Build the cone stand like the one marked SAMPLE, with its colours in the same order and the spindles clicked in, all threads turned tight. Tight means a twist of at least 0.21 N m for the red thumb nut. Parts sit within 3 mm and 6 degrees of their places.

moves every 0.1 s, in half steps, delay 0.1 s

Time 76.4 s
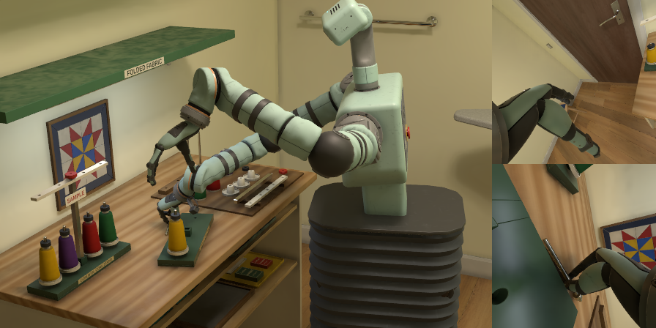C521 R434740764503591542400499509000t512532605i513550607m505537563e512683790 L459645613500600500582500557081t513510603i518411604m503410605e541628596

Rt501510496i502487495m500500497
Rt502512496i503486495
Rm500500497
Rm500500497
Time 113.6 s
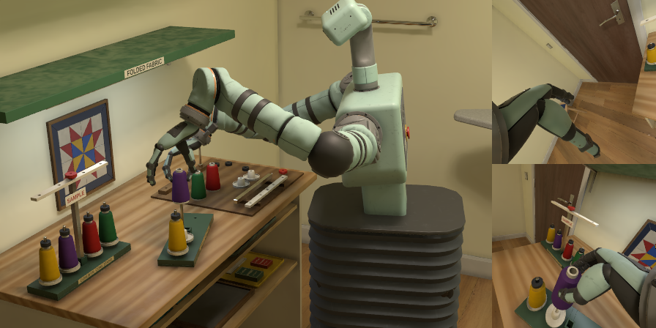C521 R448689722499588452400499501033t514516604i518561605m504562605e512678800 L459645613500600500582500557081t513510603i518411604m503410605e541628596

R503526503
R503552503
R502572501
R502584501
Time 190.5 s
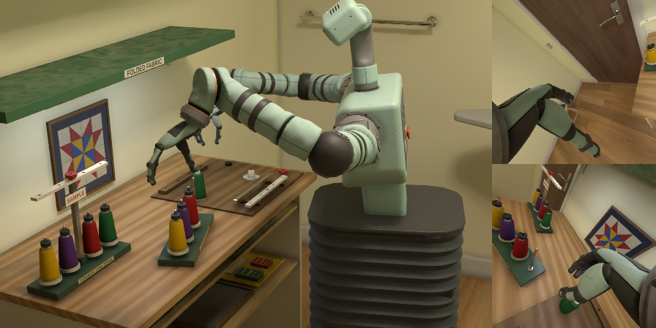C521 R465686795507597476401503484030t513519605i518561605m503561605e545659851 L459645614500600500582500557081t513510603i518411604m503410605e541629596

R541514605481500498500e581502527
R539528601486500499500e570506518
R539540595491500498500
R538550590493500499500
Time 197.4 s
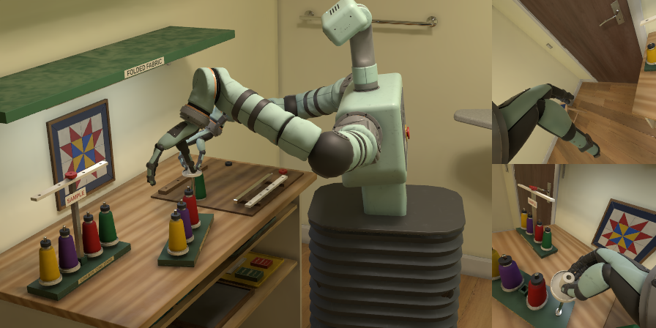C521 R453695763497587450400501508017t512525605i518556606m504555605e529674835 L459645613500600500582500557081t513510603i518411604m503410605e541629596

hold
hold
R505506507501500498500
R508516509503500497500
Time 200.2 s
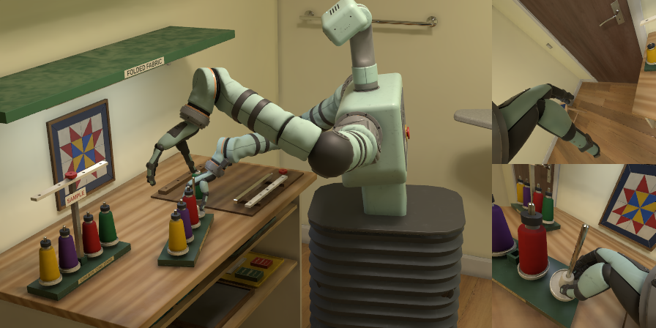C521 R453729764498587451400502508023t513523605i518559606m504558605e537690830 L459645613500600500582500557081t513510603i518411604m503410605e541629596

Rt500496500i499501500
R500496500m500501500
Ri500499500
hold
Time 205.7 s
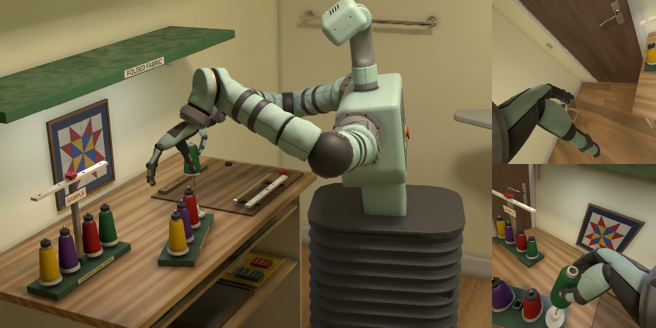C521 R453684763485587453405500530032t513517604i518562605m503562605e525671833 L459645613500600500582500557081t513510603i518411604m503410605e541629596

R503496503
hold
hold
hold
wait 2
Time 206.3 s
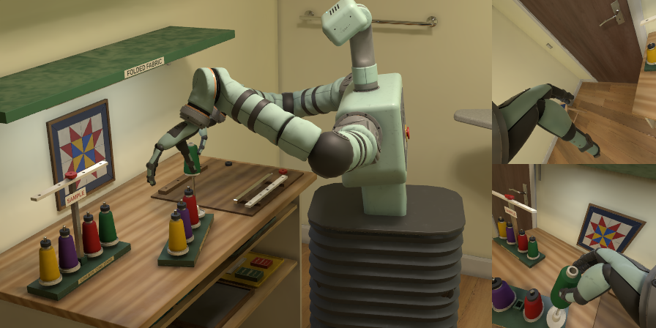C521 R453684763486587452405500530032t513517604i518562605m503562605e526671833 L459645613500600500582500557081t513510603i518411604m503410605e541629596

R503498503
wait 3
R503498503506500499500
R506500502510500498500
R504506501507500498500
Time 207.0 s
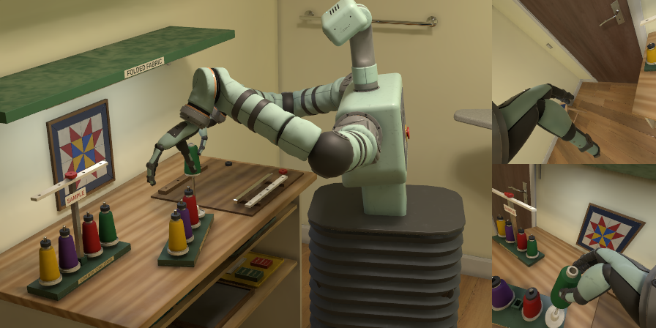C521 R453684764486588455405500530032t513517604i518562605m503562605e525671833 L459645613500600500582500557081t513510603i518411604m503410605e541629596

R504512501
R503516503
R502516501
hold
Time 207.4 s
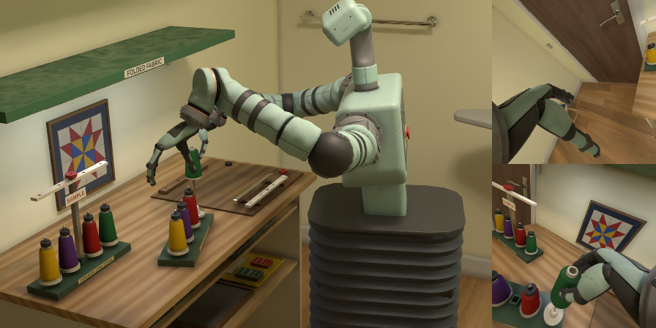C521 R453688764487589457405500530032t513517604i518562605m503562605e525672833 L459645613500600500582500557081t513510603i518411604m503410605e541629596

R503500503
hold
hold
R502524501
R502556501
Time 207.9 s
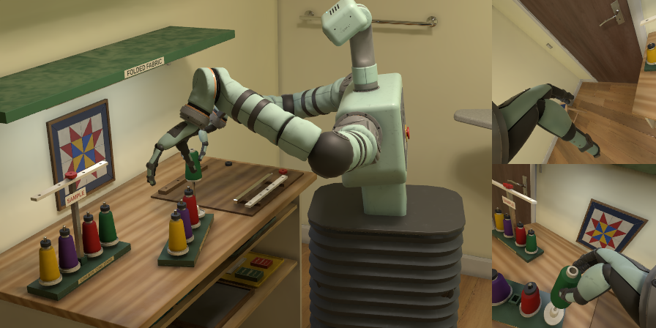C521 R453689764487589457405500530032t513517604i518562605m503562605e526672832 L459645613500600500582500557081t513510603i518411604m503410605e541629596

R503576503
R503584503
R503578500
R503566503
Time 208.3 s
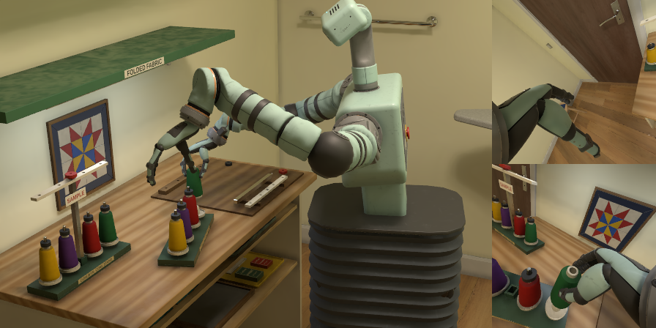C521 R453705764487589456404500530032t513517604i518562605m503562605e530682831 L459645613500600500582500557081t513510603i518411604m503410605e541629596

R504546501m501495499
R502526501t501510498i499493499m500497499
R502510501t500503500i500498500m500499500
R503502503t500499500i500501500m500501500
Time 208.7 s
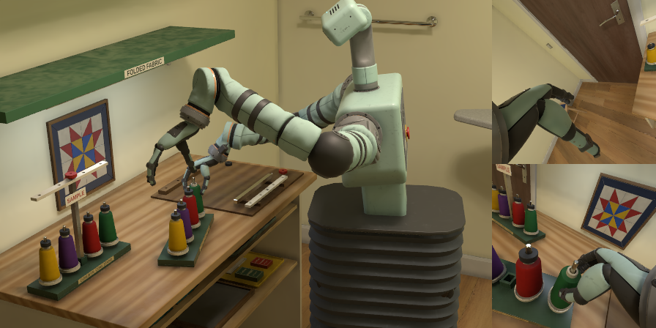C521 R453716764487589456404500530032t513517604i518562605m504562605e533687830 L459645613500600500582500557081t513510603i518411604m503410605e541629596

Rt500499500i500501500m500502500
R502498501t500499500i500502500m500502500
Rt500498500i500502500m500503500
Rt500494500i500506500m500505500
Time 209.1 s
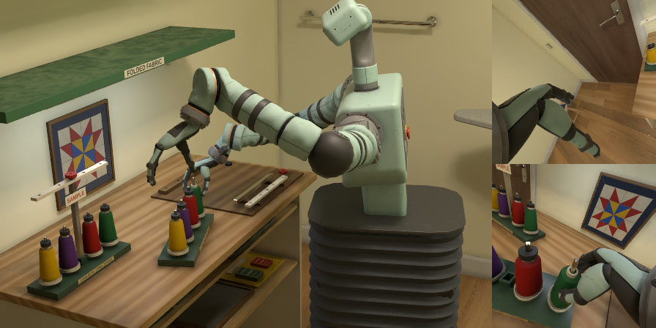C521 R453717764487589457405500530036t513515604i518564605m503564605e533688829 L459645613500600500582500557081t513510603i518411604m503410605e541629596

Ri500505500
R505486507t500504500i500497500m500498500
R509456520t501520497i500487498m500492499
R512440536500502500500t500503500i500497500m500497500
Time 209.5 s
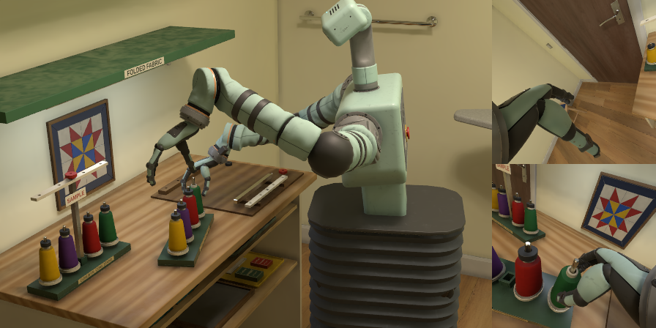C521 R453716764487589456405500530044t513511605i518568605m503567605e534687830 L459645613500600500582500557081t513510603i518411604m503410605e541629596

R516452547503508497500i500501500
R516488551504516495500
R513540551506522492500e518504512
R511568557509528489500t500499500
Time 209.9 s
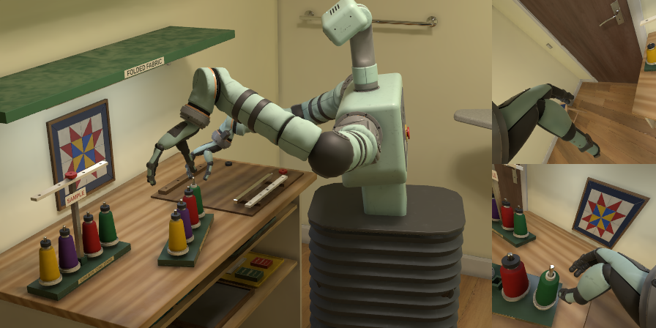C521 R456708773486590459407501536035t513516604i518564605m503564605e536682836 L459645613500600500582500557081t513510603i518411604m503410605e541629596

R513558577510530490500
R515536594510530490500
R517516603509530489500
R519504607508528491500
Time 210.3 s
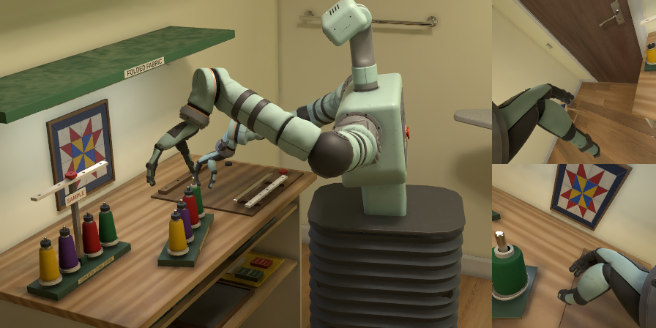C521 R458720790485594468417505555037t513515604i518564605m503564605e542684839 L459645613500600500582500557081t513510603i518411604m503410605e541629596

R518498609509528492500
R516496608510526490500
R516496608509526489500e521468525
R516498608508526491500e520468523
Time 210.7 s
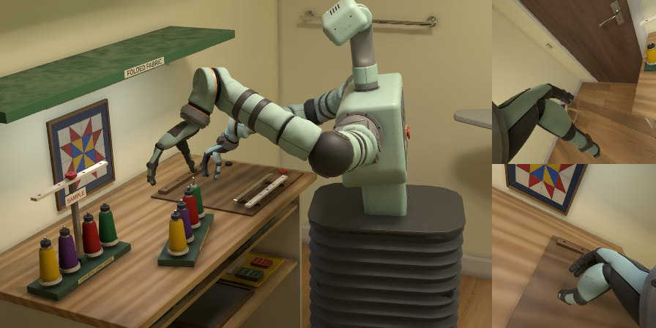C521 R462721814486596477431507572037t513515604i518564605m503564605e549679846 L459645614500600500582500557081t513510603i518411604m503410605e541629596

R518498609509526492500
R516498608509526492500
R516496608508526491500
R516496608508526491500
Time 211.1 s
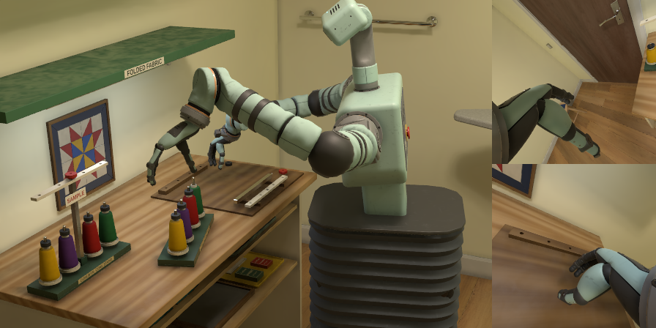C521 R465721838489598485447506584037t513515604i518564605m503564605e553673851 L459645614500600500582500557081t513510603i518411604m503410605e541629596

R516496608509528492500
R517496606509526492500
R516496608509526492500
R514498607509526492500
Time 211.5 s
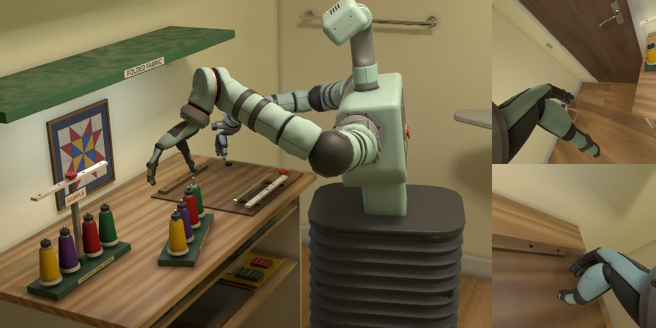C521 R468721862494600492465505594037t513515604i518564605m503564605e554670852 L459645614500600500582500557081t513510603i518411604m503410605e541629596

R515500602510526490500
R512508587509522492500
R507522552505512497500
R504526521503504500500
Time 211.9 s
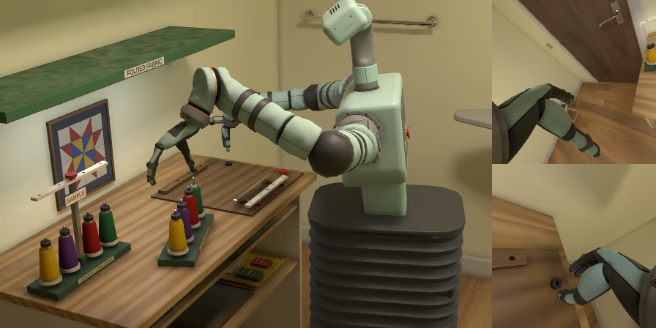C521 R471722885500600499484501599037t513515604i518564605m503564605e550669851 L459644614500600500582500557081t513510603i518411604m503410605e541629596

R502514504
hold
hold
hold
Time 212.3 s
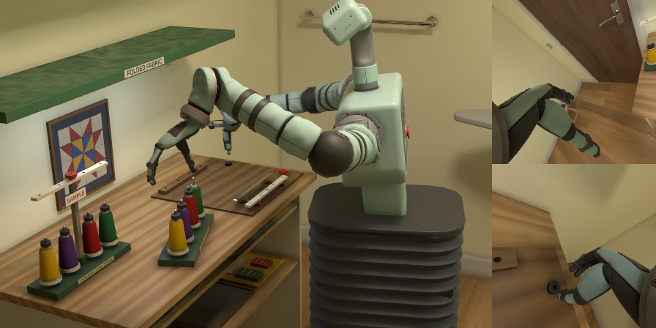C521 R472726887500600500486500599037t513515604i518564605m503564605e548671849 L459644614500600500582500557081t513510603i518411604m503410605e541629596

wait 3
R501496498
hold
R501498498
R501498498
hold
R503498500
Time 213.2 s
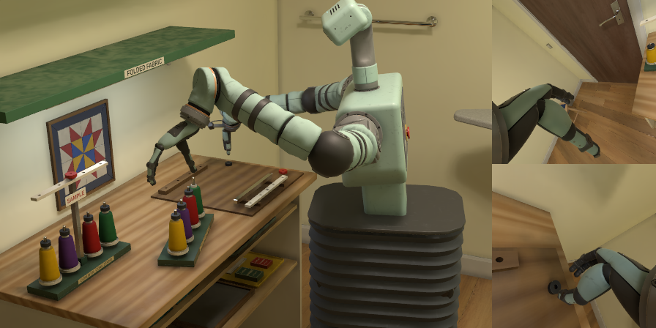C521 R471726887500600500486500599037t513515604i518564605m503564605e548671849 L459645614500600500582500557081t513510603i518411604m503410605e541629596

R503522500
R503550500t500502500i500499500m500498500
R503556500t500505500i500496500m500495500
R503544500
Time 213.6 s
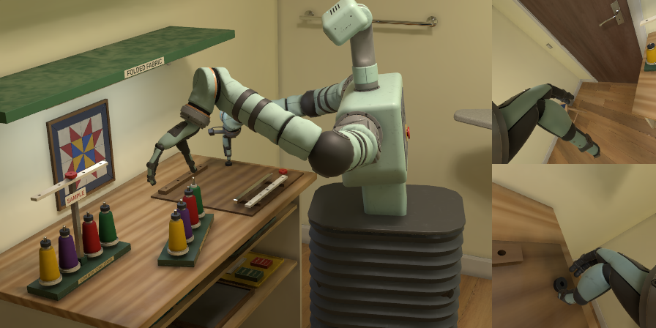C521 R471734887500600500486500599035t513516604i518564605m503563605e547673848 L459645614500600500582500557081t513510603i518411604m503410605e541629596

R501524498t500505500i500496500m500495500
Rt500504500i500496500m500495500
Rt500504500i500496500m500495500
R503500500t500505500i500496500m500495500
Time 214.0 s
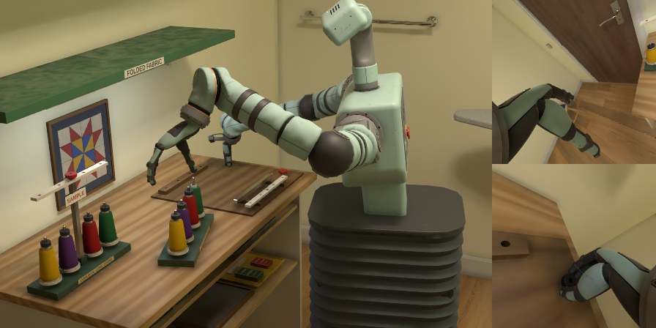C521 R471738887500600500486500599024t513521605i518558605m503557605e546676846 L459645614500600500582500557081t513510603i518411604m503410605e541629596

Rt500505500i500496500m500495500
Rt500500499i500496500m501500500
R503498500t500502499i500499500m500499499
R502480491500498500500t500507498i500498499m500498499
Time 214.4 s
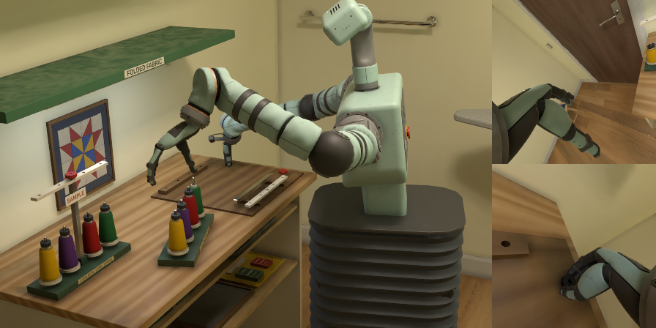C521 R471738887500600500486500599021t513521605i518555605m504554605e546676846 L459645613500600500582500557081t513510603i518411604m503410605e541628596

R498456478500492500500t501512498i500496499m500496499e513478516
R494456447500482500500
R490472413500470500500i499495499m500495499
R487482395500464500500t501511497i499493498m500494498
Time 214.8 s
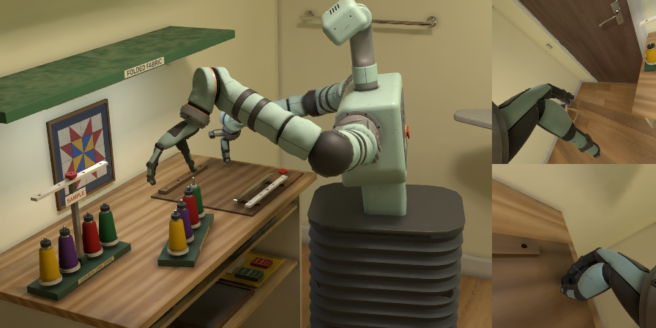C521 R470732878500600500476500597019t513524605i518555605m503555606e549673849 L459644614500600500582500557081t513510603i518411604m503410605e541629596

R485484391498464499500t501512497i499492498
R484486392498462499500
R484486392500462500500
R484486392499464502500t500512497i500493498e488504493
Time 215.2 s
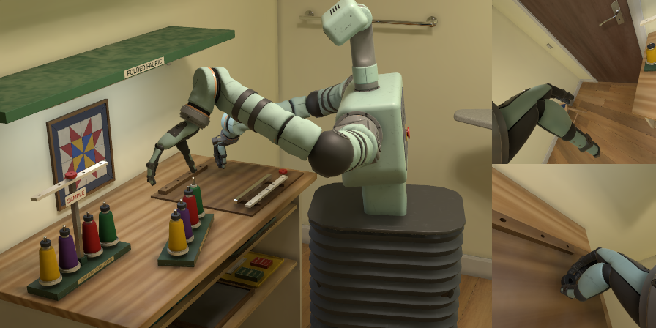C521 R467729855500600501450500586018t513524605i517555605m503554606e552674850 L459645614500600500582500557081t513510603i518411604m503410605e541628596

R484486392497464500500e482502491
R485486391498462499500
R485486391498462499500
R486482393497462500500t500511497i500494498
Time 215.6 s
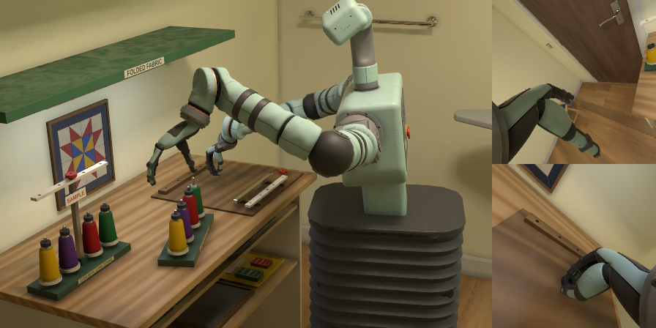C521 R463726831500600501428500569018t513524605i518554605m503554606e548675848 L459645614500600500582500557081t513510603i518411604m503410605e541628596

R484480395497462500500t500512497
R486472396500464500500
R487466398500464500500t500509498i499496499m501495498
R486460399497462500500
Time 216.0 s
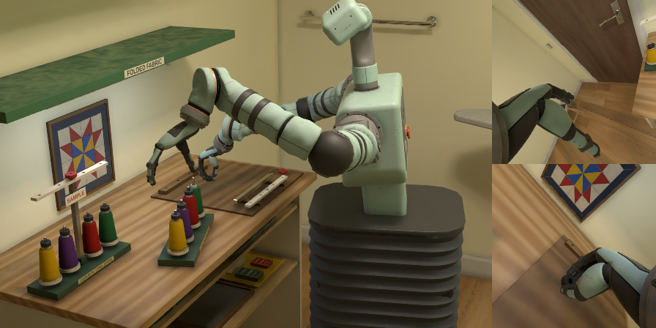C521 R460722807500600501411500546018t513523605i518554605m503554606e542678843 L459645614500600500582500557081t513510603i518411604m503410605e541628596

R487454405497462500500e456486475
R487448408500462500500
R487446408500462500500
R487444408497464500500
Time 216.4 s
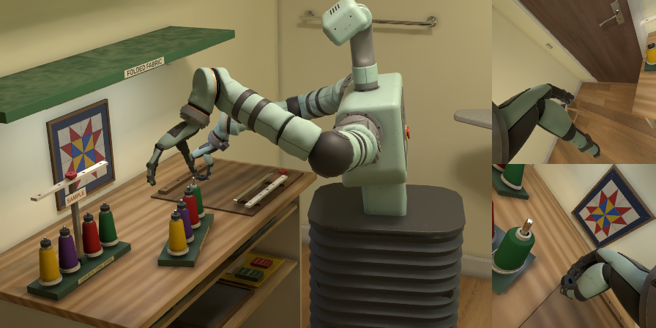C521 R456712786500600501402500519019t513523605i518555605m504554606e532675837 L459645613500600500582500557081t513510603i518411604m503410605e541629596

R489444409497464500500
R492450424500468500500
R494460441500474500500
R497472459497482500500
